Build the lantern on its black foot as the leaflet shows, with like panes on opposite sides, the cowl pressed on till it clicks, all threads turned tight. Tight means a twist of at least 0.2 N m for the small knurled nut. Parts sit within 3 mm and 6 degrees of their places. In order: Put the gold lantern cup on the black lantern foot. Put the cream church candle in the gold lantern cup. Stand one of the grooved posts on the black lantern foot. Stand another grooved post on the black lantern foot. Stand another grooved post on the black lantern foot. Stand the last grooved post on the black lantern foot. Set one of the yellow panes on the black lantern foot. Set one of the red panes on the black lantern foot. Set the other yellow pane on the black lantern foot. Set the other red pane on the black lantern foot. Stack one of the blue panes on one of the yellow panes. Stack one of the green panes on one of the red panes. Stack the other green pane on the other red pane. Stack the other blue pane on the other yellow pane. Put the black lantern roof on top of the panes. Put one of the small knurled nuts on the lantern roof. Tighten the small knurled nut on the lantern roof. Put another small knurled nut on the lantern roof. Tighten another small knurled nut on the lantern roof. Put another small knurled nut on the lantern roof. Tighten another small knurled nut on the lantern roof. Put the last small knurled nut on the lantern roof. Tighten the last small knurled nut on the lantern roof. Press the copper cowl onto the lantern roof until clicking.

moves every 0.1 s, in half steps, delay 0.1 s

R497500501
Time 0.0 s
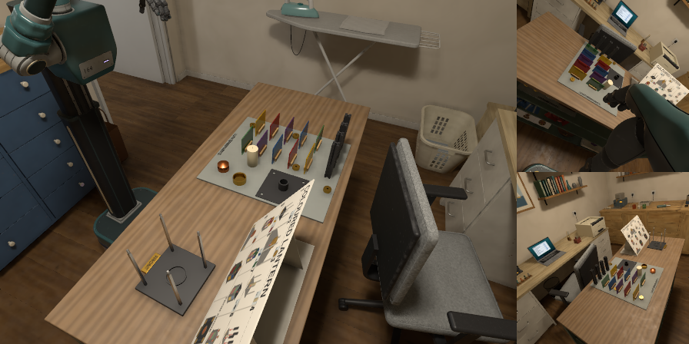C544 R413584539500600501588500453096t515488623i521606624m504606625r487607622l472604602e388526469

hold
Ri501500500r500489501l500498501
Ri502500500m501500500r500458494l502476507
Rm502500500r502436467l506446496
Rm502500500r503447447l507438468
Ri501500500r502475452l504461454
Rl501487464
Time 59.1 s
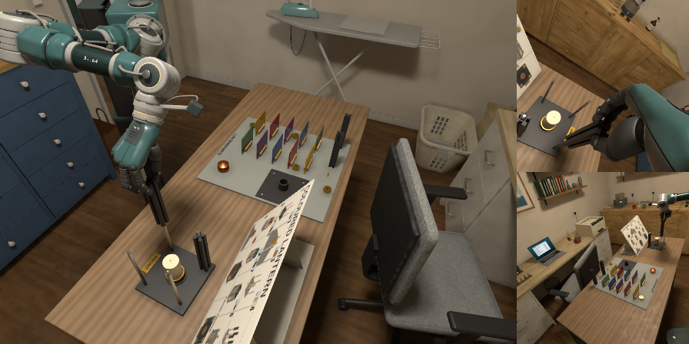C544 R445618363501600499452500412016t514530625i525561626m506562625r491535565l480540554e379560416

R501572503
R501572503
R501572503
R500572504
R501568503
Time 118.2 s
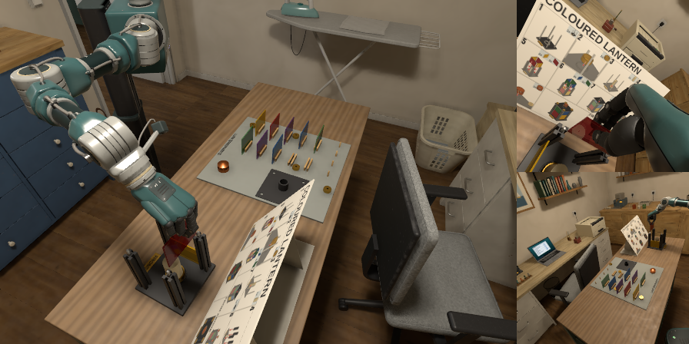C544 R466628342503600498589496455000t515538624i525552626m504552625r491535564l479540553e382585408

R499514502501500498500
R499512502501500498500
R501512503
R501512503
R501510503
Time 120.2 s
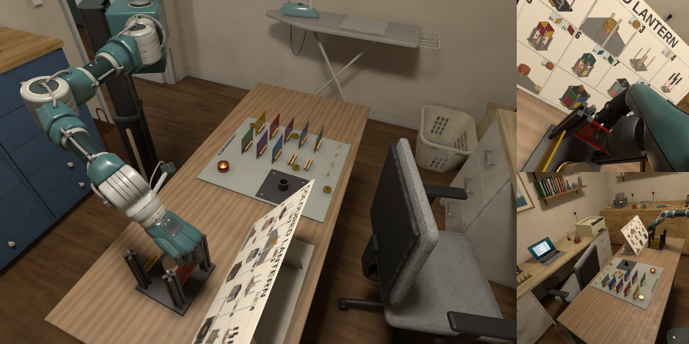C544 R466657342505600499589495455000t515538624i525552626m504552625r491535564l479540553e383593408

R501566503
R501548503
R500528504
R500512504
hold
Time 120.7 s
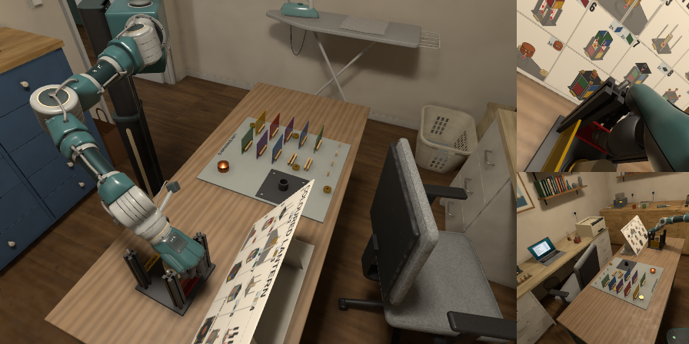C544 R466670342505600499589495455000t515538624i525552626m504552625r491535564l479540553e385599407

hold
Rt501511496i499495498m500495497r500499501
R501498503t499500500i500499500m500499500r500500501
Rt500499500i500501500m500501500r500501500
R500494504t500499500i500502500m500502500r500501499
R498484504t500499500i500503500m500503500
R499470502t500498500i500503500m500503500
R500446504t500492500i500512500m500509500r500501501l500500502
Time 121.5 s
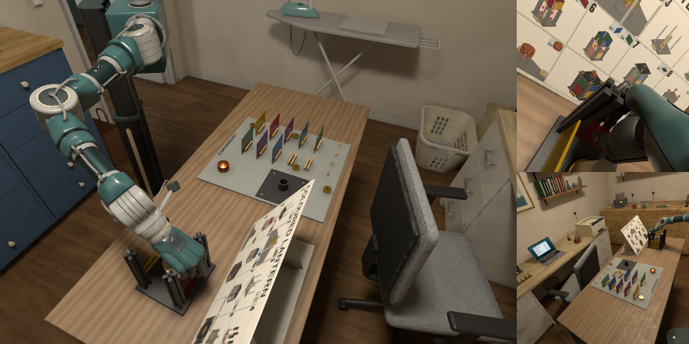C544 R466669342504600499589495455003t514535624i525554626m504554625r491535564l479540553e385598407

R500422504500498500500t501491500i500513500m501511500r500503502l500499502e492486503
R498398504t501494500i499510500l500499505
R500384504r499503502
R503380517500494500500i499500499m501502500r499502500l500500503
R509384533499484502500r499502500
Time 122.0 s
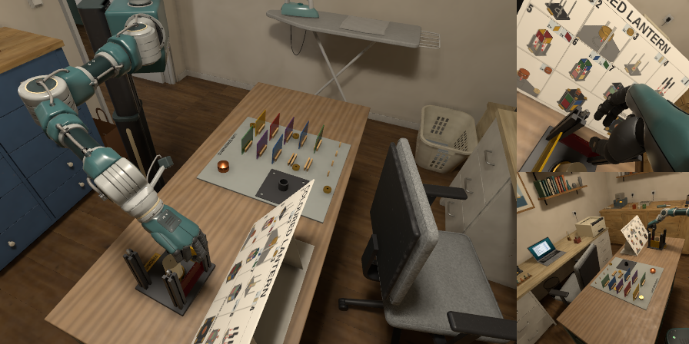C544 R466644342505600499590495456024t515527624i524567626m505566625r490539566l479539558e381590408

R514410562499466502500r500501500l500500501
R521442590499450502500
R525478605497442501500l500500501
R527504610497440501500
R528520613499438502500
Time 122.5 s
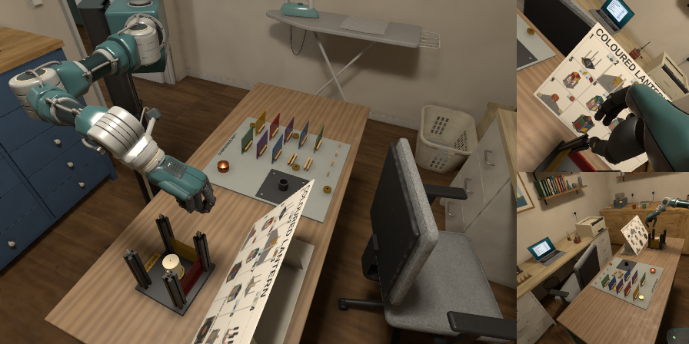C544 R470627359504600498599496488024t515527624i524566625m506566625r490540566l479539559e379589409

R528524613499436502500
R530526612499436502500
R530526614499438502500
R528526613500438500500
R528524613500438500500e540518486
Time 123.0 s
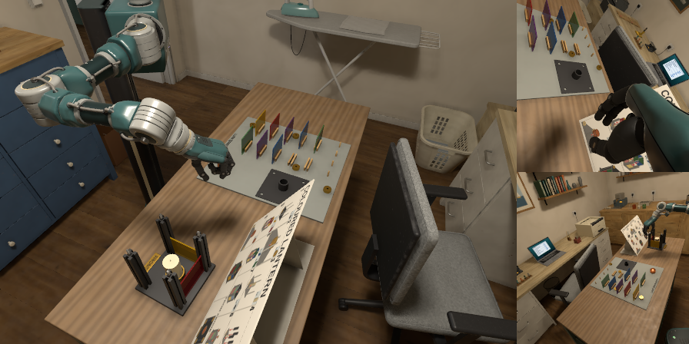C544 R478633388503600498590498544024t515527624i524566625m506566625r490540566l479539560e381593408

R529524611501438503500
R529524611499438502500
R526526612499438502500
R526524612499440502500
R525522610499440502500e578496484
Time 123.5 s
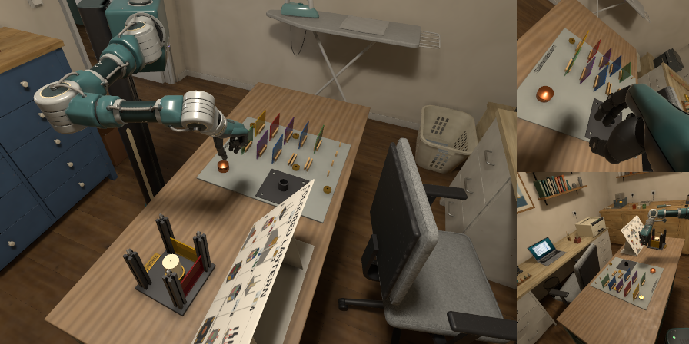C544 R485639418503600499552499586024t515527624i524566625m506566625r490540566l479539560e394594404

R525522610502438501500e587500489
R527522610502438501500
R527520610500440500500
R525522610499440502500
R524522611499438502500
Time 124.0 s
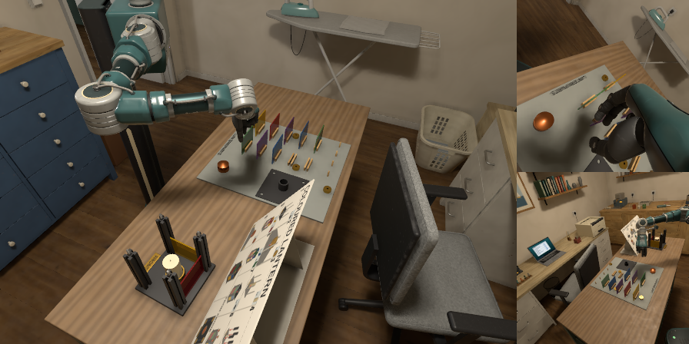C544 R493645447502600500497500600024t515527624i524566625m506566625r490540566l479539560e418592402

R525522610500438500500
R523522609500440500500
R523522609500440500500e628498553
R525522610500440500500e628498566
R525520610500440500500e623502581
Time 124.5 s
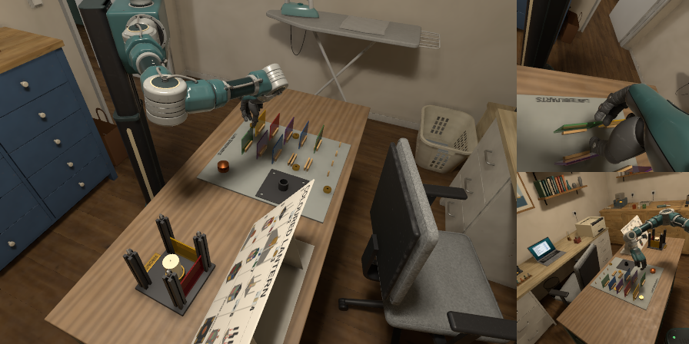C544 R500652476501600500444501583024t515527624i524566625m506566625r490540566l479539560e453591411

R524522607500440500500e613510592
R521524594500448500500e594508590
R516528577500458500500
R507530546501476498500
R498528517501490498500
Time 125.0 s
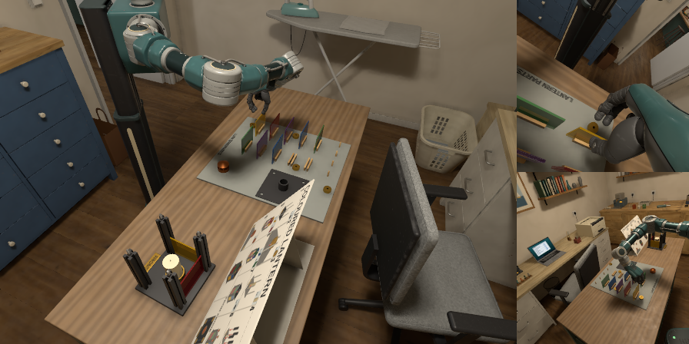C544 R507659504501600500410501543024t515527624i524566625m506566625r490540566l479539560e482594436

R497516501
hold
hold
hold
hold
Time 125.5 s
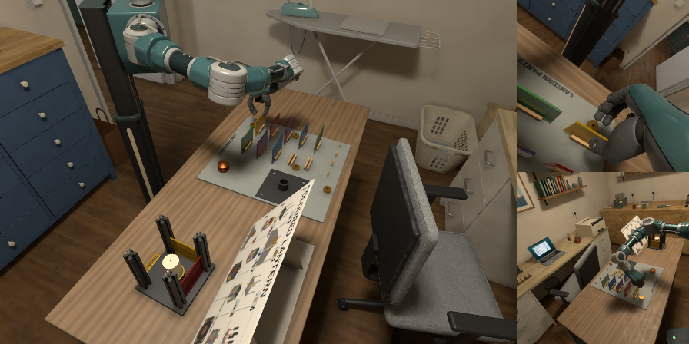C544 R507662504501600500409501541024t515527624i524566625m506566625r490540566l479539560e483595437

hold
R494498499
hold
hold
hold
